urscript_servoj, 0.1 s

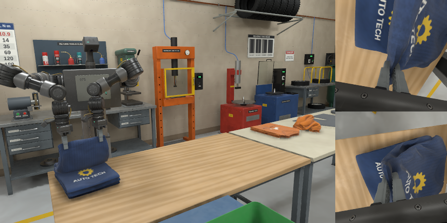R joints 103 28 -117 119 -66 -1 76, 455 -198 227, 3 1 -100, -97 -22 -3, 8. L joints 104 -6 -114 107 -63 5 -55, 411 -14 227, 2 1 -100, -97 -22 -2, 8. Torso joints 855. Base. Camera 1744 -141 621, -91 37 -19, 39 92 -3
servoj([1.8047, 0.4826, -2.0455, 2.0785, -1.1469, -0.0169, 1.3233]) # right
rq_move(238) # right
servoj([1.8152, -0.1061, -1.9896, 1.8728, -1.0947, 0.0870, -0.9664]) # left
rq_move(237) # left
set_torso([0.855])
set_base([0.000, 0.000, 0.0000])

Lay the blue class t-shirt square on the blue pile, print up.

servoj([1.7902, 0.4668, -2.0479, 1.9924, -1.1453, 0.0200, 1.2602]) # right
rq_move(242) # right
servoj([1.8005, -0.0849, -2.0059, 1.8097, -1.0772, 0.1125, -1.0442]) # left
rq_move(244) # left
set_base([0.000, 0.000, 0.0003])
